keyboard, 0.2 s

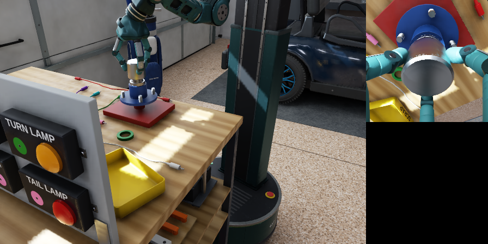R -151 304 908, 0 100 0, 99 0 -11, 50, tips 0 -33 151, 30 17 152, -28 16 151. Base. Camera 1308, 0 49 87, 100 0 0

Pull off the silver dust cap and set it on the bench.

> r3 w1 x15
